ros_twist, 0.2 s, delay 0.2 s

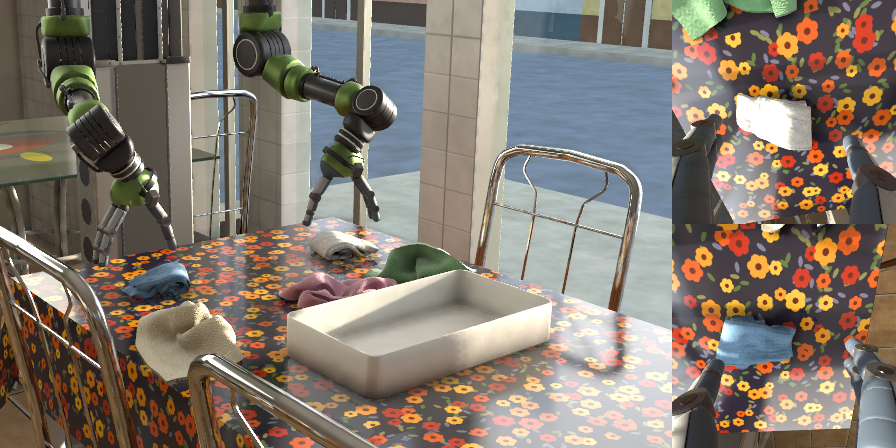R 419 -228 870, -1 0 -100, 11 -99 0, 126, tips 0 -75 145, 12 74 147, -12 74 147. L 405 235 868, 1 0 -100, -24 -97 -1, 126, tips 0 75 146, 12 -74 147, -12 -74 147. Base. Camera 2038 -905 1391, -79 55 -26, 56 83 2

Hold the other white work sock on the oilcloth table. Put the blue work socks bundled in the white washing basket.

right_twist: {linear: {x: 0.001, y: 0.003, z: 0.000}, angular: {x: 0.01, y: -0.02, z: -0.02}}
right_gripper: {position: 0.126}
right_thumb: {thumb_x: 0.000, thumb_y: 0.000, thumb_z: 0.000}
right_index: {index_x: 0.000, index_y: 0.000, index_z: 0.000}
right_middle: {middle_x: 0.000, middle_y: 0.000, middle_z: 0.000}
left_twist: {linear: {x: 0.000, y: 0.000, z: 0.000}, angular: {x: 0.00, y: 0.00, z: 0.00}}
left_gripper: {position: 0.126}
left_thumb: {thumb_x: 0.000, thumb_y: 0.000, thumb_z: 0.000}
left_index: {index_x: 0.000, index_y: 0.000, index_z: 0.000}
left_middle: {middle_x: 0.000, middle_y: 0.000, middle_z: 0.000}
cmd_vel: {linear: {x: 0.000, y: 0.000}, angular: {z: 0.00}}
